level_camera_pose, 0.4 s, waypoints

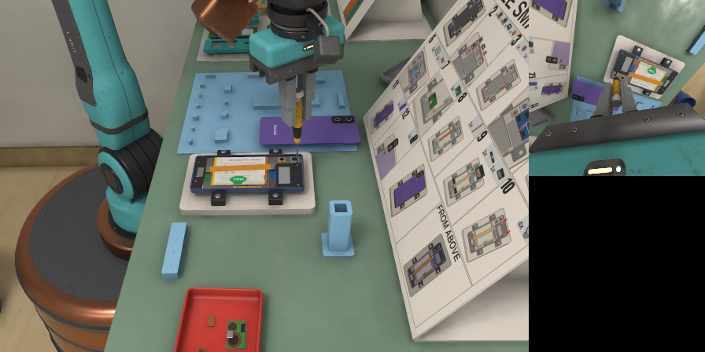R 30 384 564, 0 100 0, -84 0 -54, 15. Camera 1364, -2 66 75, 100 3 0
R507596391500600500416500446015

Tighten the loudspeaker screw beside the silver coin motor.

R508598391500600500401500489000
